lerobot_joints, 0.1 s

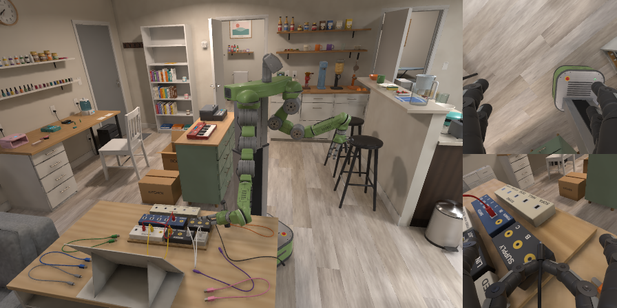R joints 44 24 25 28 7 -146 -77, 228 -598 859, -86 -18 -48, -7 97 -23, 126, tips 18 -83 142, 18 82 143, -18 10 144, -18 -8 144. L joints 34 -40 96 62 75 -165 131, 363 384 990, 0 0 -100, 0 -100 0, 126, tips 18 74 147, 18 -74 147, -18 -74 147, -18 74 147. Torso joints 736. Base. Camera 1202 -1173 1775, -73 54 -43, 61 79 -4
{"right_j1.pos": 44.4, "right_j2.pos": 23.5, "right_j3.pos": 25.4, "right_j4.pos": 28.3, "right_j5.pos": 6.8, "right_j6.pos": -145.9, "right_j7.pos": -77.1, "right_grip.pos": 100, "right_thumb_x.pos": 18.3, "right_thumb_y.pos": -83.5, "right_thumb_z.pos": 142.0, "right_index_x.pos": 18.4, "right_index_y.pos": 82.3, "right_index_z.pos": 142.6, "right_middle_x.pos": -18.4, "right_middle_y.pos": 9.7, "right_middle_z.pos": 143.6, "right_ring_x.pos": -18.4, "right_ring_y.pos": -8.3, "right_ring_z.pos": 144.1, "left_j1.pos": 33.7, "left_j2.pos": -39.8, "left_j3.pos": 96.1, "left_j4.pos": 62.0, "left_j5.pos": 75.2, "left_j6.pos": -165.0, "left_j7.pos": 131.5, "left_grip.pos": 100, "left_thumb_x.pos": 18.4, "left_thumb_y.pos": 74.0, "left_thumb_z.pos": 146.6, "left_index_x.pos": 18.4, "left_index_y.pos": -74.1, "left_index_z.pos": 146.5, "left_middle_x.pos": -18.4, "left_middle_y.pos": -74.1, "left_middle_z.pos": 146.5, "left_ring_x.pos": -18.4, "left_ring_y.pos": 74.1, "left_ring_z.pos": 146.5, "t1.pos": 735.7, "forward.pos": 0.0, "left.pos": 0.0, "turn_left.pos": 0.0}

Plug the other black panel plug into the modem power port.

{"right_j1.pos": 44.6, "right_j2.pos": 13.6, "right_j3.pos": 37.4, "right_j4.pos": 35.7, "right_j5.pos": 10.5, "right_j6.pos": -152.3, "right_j7.pos": -77.5, "right_grip.pos": 100, "right_thumb_x.pos": 18.3, "right_thumb_y.pos": -83.4, "right_thumb_z.pos": 142.0, "right_index_x.pos": 18.4, "right_index_y.pos": 82.1, "right_index_z.pos": 142.5, "right_middle_x.pos": -18.4, "right_middle_y.pos": -2.2, "right_middle_z.pos": 137.7, "right_ring_x.pos": -18.4, "right_ring_y.pos": 4.2, "right_ring_z.pos": 137.9, "left_j1.pos": 33.9, "left_j2.pos": -39.9, "left_j3.pos": 96.1, "left_j4.pos": 62.1, "left_j5.pos": 75.3, "left_j6.pos": -165.0, "left_j7.pos": 131.4, "left_grip.pos": 100, "left_thumb_x.pos": 18.4, "left_thumb_y.pos": 74.0, "left_thumb_z.pos": 146.6, "left_index_x.pos": 18.4, "left_index_y.pos": -74.1, "left_index_z.pos": 146.5, "left_middle_x.pos": -18.4, "left_middle_y.pos": -74.1, "left_middle_z.pos": 146.5, "left_ring_x.pos": -18.4, "left_ring_y.pos": 74.1, "left_ring_z.pos": 146.5, "t1.pos": 735.8, "forward.pos": -0.1, "left.pos": -0.2, "turn_left.pos": 0.0}
